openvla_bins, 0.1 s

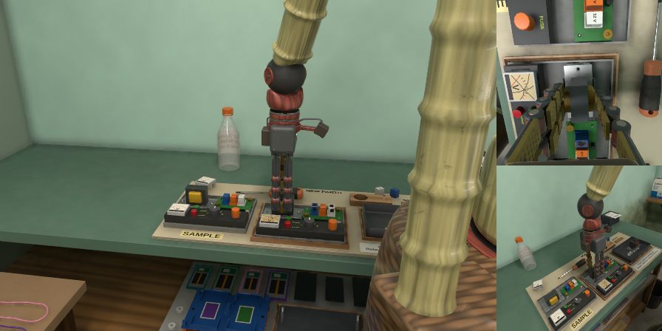R 78 73 979, 1 93 36, 16 -36 92, 39. Base. Camera 1375, -1 -93 -37

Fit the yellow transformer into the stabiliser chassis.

128 128 128 128 128 128 101 128 128 128
